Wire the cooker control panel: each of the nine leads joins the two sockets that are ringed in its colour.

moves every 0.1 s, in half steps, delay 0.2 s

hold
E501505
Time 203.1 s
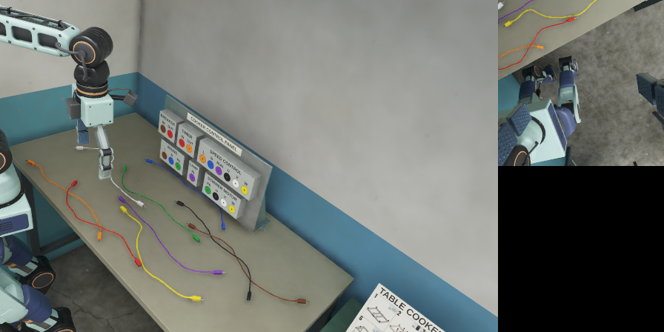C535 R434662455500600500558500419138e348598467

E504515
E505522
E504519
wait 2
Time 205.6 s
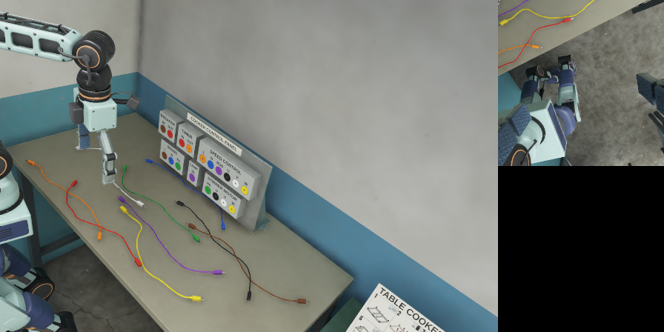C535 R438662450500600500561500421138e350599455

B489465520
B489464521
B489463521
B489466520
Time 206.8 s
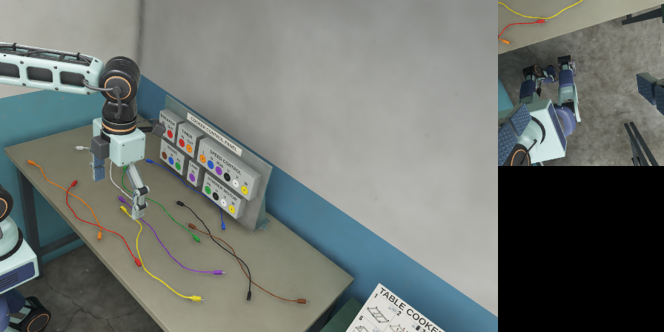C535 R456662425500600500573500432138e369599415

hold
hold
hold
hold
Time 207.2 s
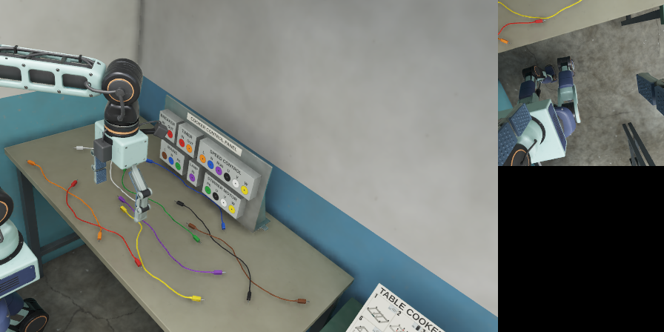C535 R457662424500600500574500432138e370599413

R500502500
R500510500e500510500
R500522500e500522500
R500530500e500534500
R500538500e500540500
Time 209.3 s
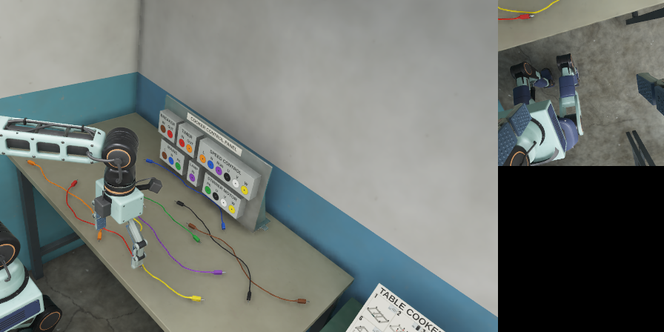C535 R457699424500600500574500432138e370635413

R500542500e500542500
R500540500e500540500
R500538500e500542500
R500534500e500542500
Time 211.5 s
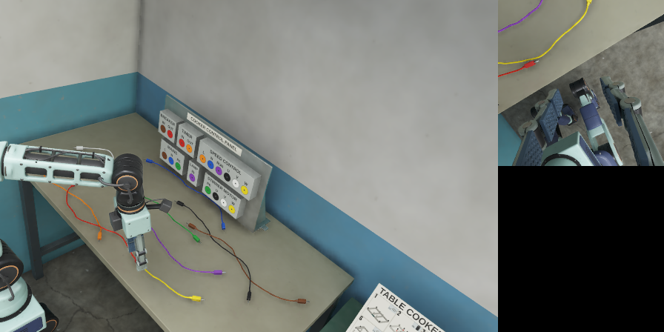C535 R466722441511599507550500413050e373653418

R527518553505534486500
R525518555504534484500
R525518555504532484500
R525518555504532484500e515498514
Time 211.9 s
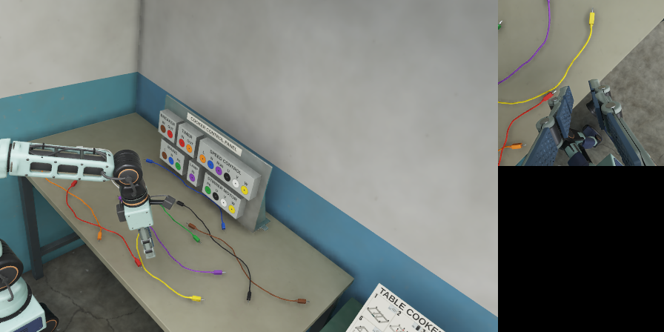C535 R472726453524597506525500403026e373652420

R525518555501532484500e519498518
R524518556500534483500
R524520556500534483500
R525520555498534484500
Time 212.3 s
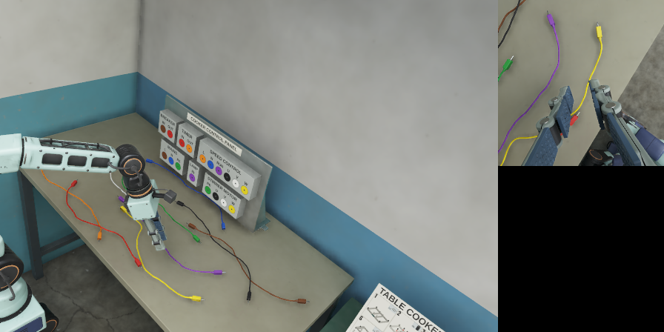C535 R478730465536593500501500400026e376652424

R525518555498534484500
R526518557498534484500
R524518556497532486500
R526518557495532485500
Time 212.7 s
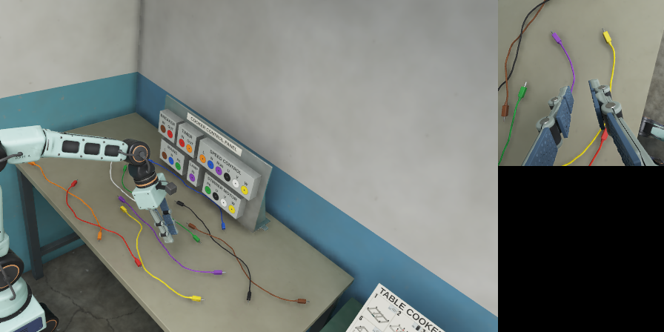C535 R483734477545588488475499403026e383652435

R526518557494534486500
R524520559494534486500
R527520559491532486500
R528520557491532486500
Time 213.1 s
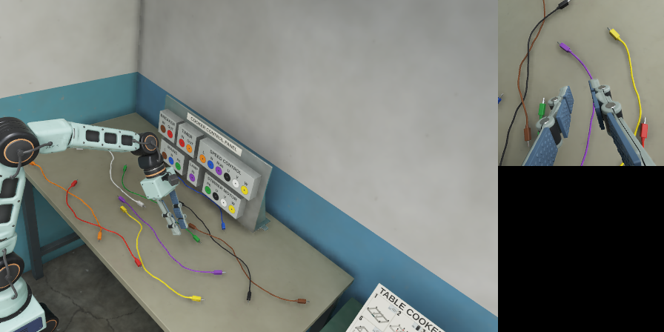C535 R489738489549583472451499413026e392655452

R527520559490532488500
R525518555491530489500
R522516549493524490500
R519514538494516494500
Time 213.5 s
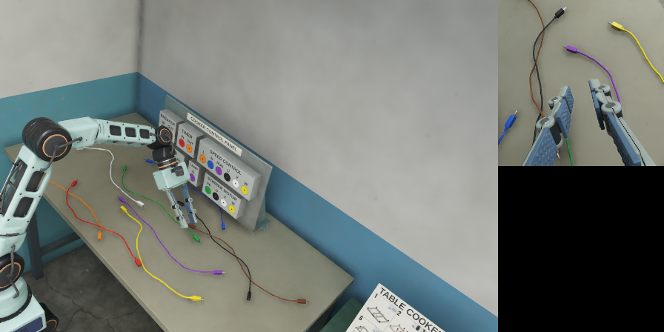C535 R494742502547575454431499428026e402666474

R513510529497510497500
R512506520
R506504514
R503504508499500499500
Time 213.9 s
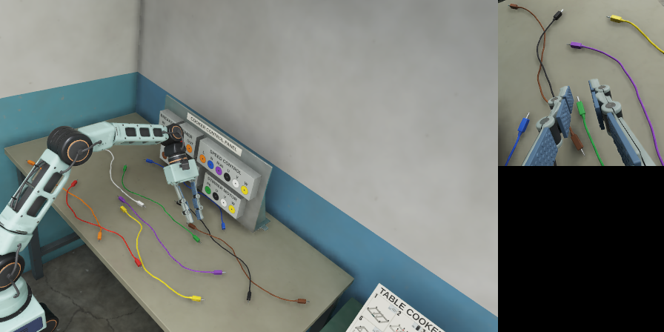C535 R498745511543571445421499438026e409679487

R503502506
hold
hold
hold
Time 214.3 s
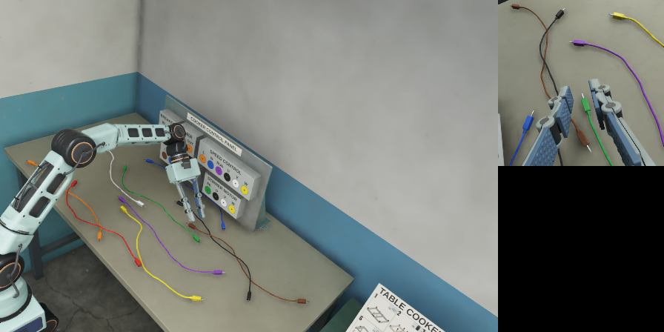C535 R500746514543570444421500439026e411681489

R500510500500498500500
R503522500500494500500
R506542497500490500500
R507556496501486501500
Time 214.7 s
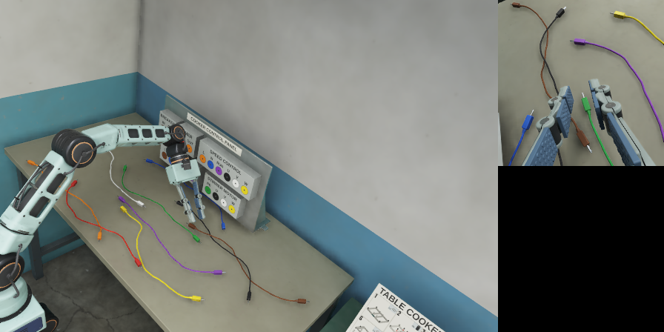C535 R500747513544570444422500438026e411681489

R506556497501486501500
R503546500500488500500
R500532500
R501522499
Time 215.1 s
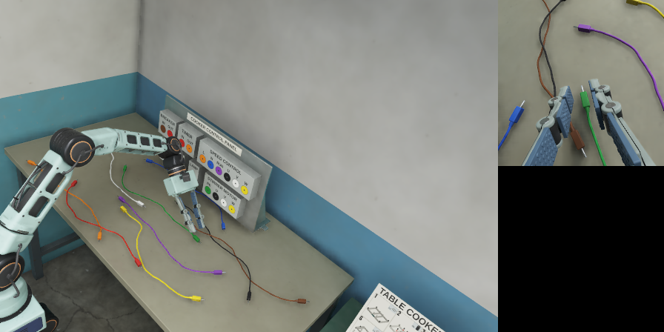C535 R501758513549571449428500431026e410680489

R501514499
R500510500
hold
R500504500
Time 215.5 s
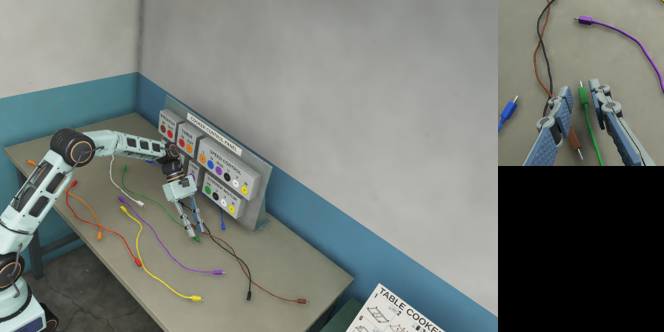C535 R501763513550571449429500430026e410681490

hold
hold
hold
R500506500
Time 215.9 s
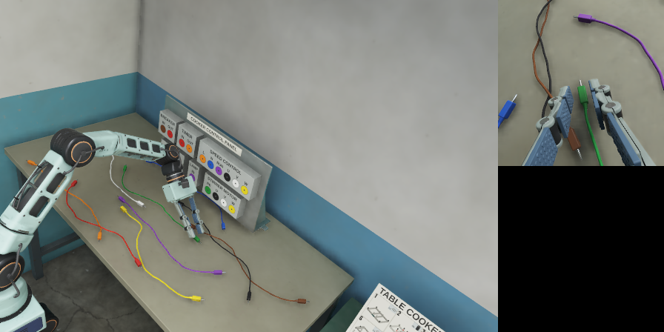C535 R501764513550571450429500430026e410681490

R500512500
R500514500
R500512500
hold
hold
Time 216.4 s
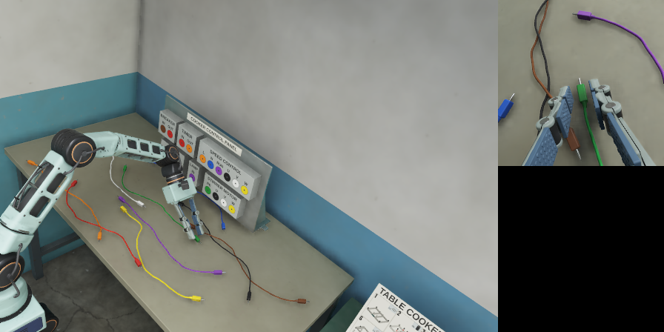C535 R501766513550571450429500430026e410682491

R500500500500500500474
hold
hold
hold
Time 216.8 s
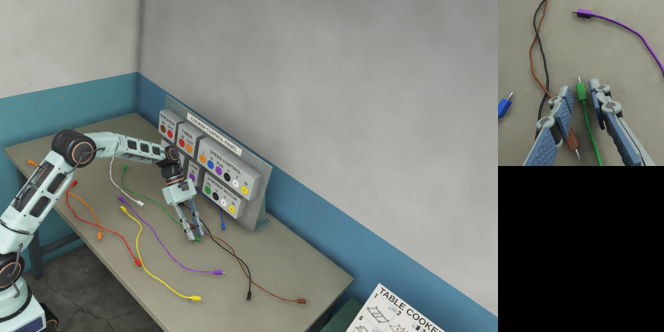C535 R501767513550571450429500430026e410682491

hold
hold
R500498500
R500488500
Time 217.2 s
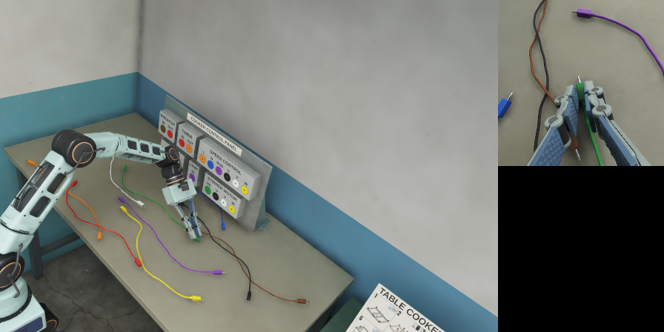C535 R501767513550571449429500430010e410682491

R500472500
R493450502501494499500
R482436505501486499500
R469440506500476500500
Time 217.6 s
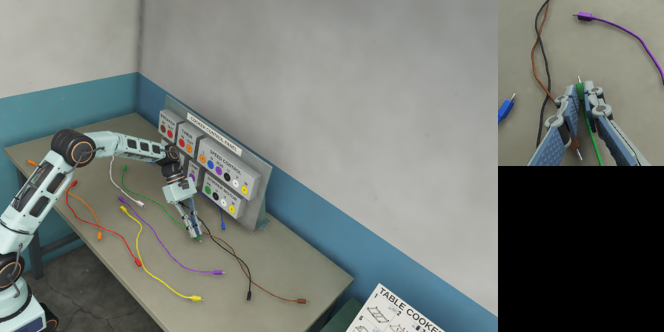C535 R501764513550571450429500430010e410681490

R465452508499468501500
R458462510499466501500
R454470511500466503500
R451474514500464503500
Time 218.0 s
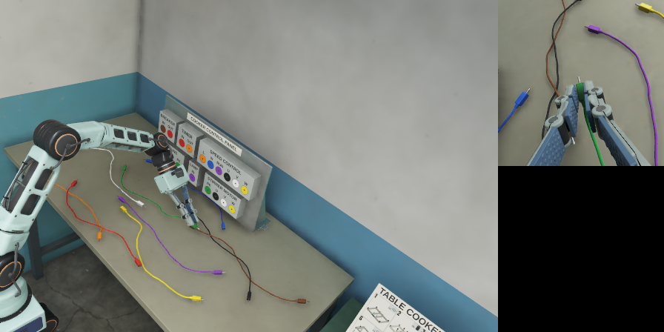C535 R496751514558571459443500418010e401670481

R449478513502464504500
R451482514502466507500
R452484518502466510500
R455486521502466513500
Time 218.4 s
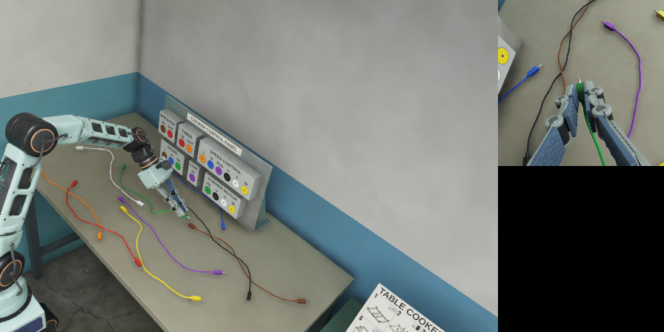C535 R485745517566572477467500406010e392660468

R458490524503466514500
R460494528503466514500
R461496529500466514500
R463498534498468514500
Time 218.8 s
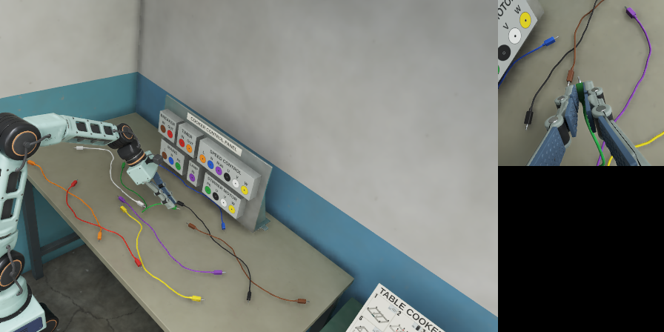C535 R475742521563577495493500400010e387655456

R464498535498466514500
R464500538499466513500
R466502539499466513500
R469506542497466509500
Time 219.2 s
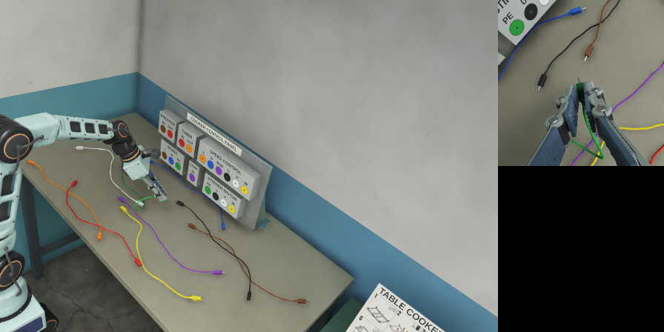C535 R466742528554583509518499402010e386654450

R469508542499464504500
R468508539503466494500
R470508538508468486500
R470508538512470484500
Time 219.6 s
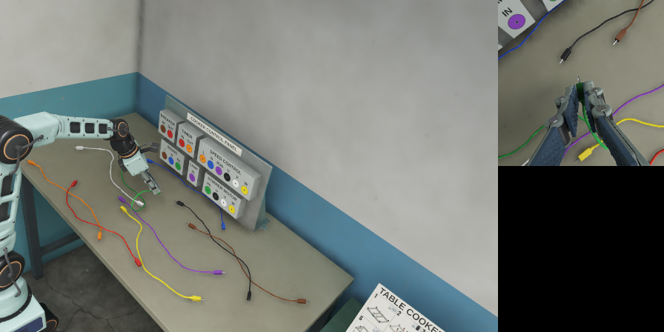C535 R459743537545587521543500410010e386654450

R473508537512470484500
R474510542512468484500
R479512546514472485500
R486518550512482490500
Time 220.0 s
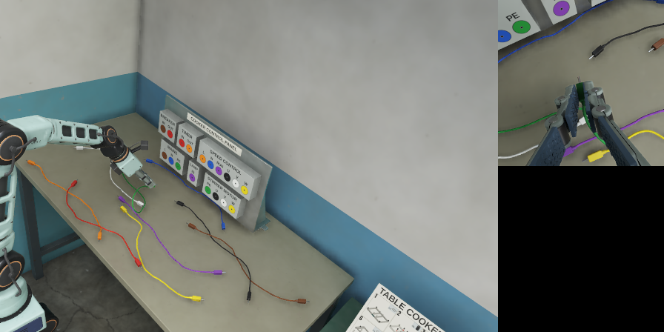C535 R453745545548579539563500422010e384653447

R493520554508492494500
R503516544504498496500
R508510527
R509506514
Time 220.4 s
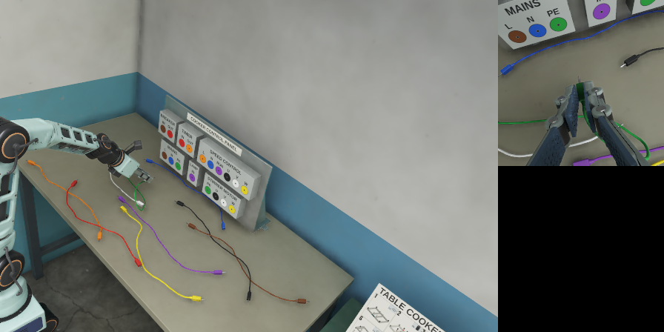C535 R449748556547572551574500432010e385654451

R509502508
hold
R501500501
hold
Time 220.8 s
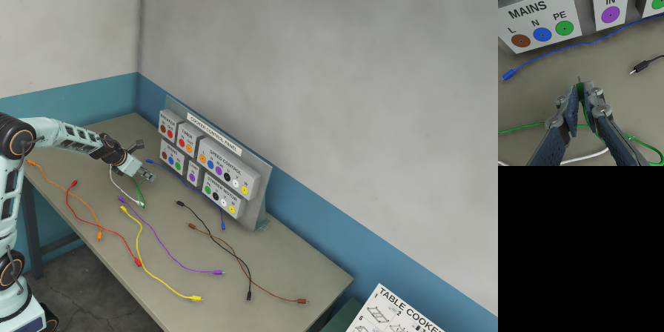C535 R451750560548571552574500432010e386655456

R501502501
hold
hold
R507500507
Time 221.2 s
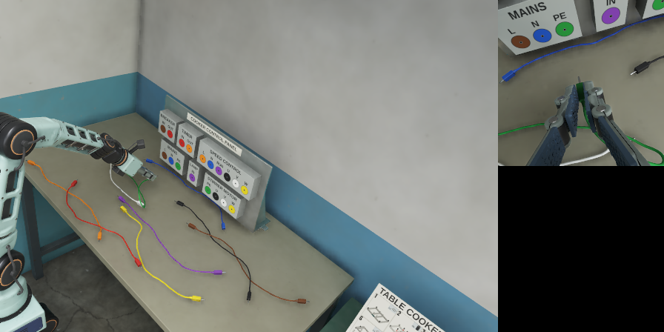C535 R451750561548571552574500432010e386655456

R515500519
R528502537
R540500551
R541500550
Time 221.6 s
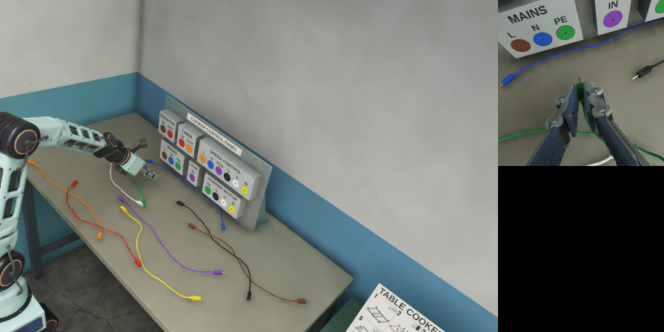C535 R454750564548571552574500432010e387656458

R534500543
R523500531
R518500522
R510498512
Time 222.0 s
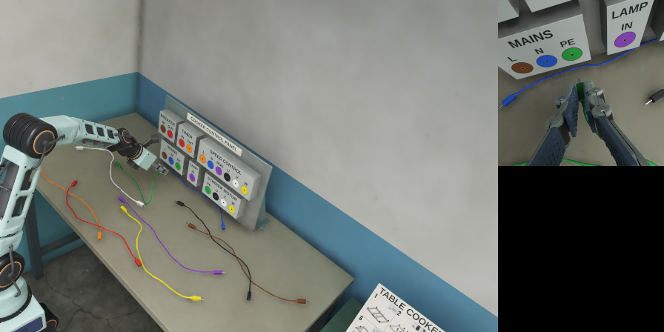C535 R461750574548571552573500432010e393660467

R507498507
R504498504
R503500503
hold
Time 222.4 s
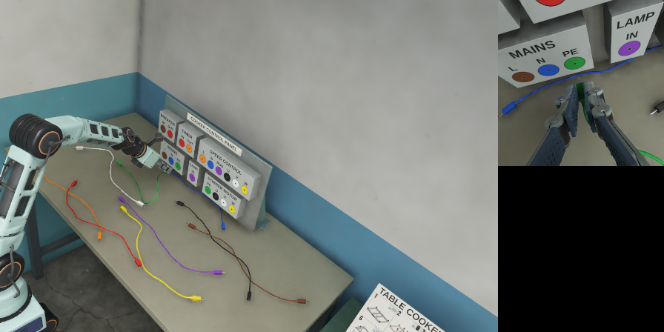C535 R464750576548571552574500432010e396662469

hold
R503500506
R506500511
R509502514
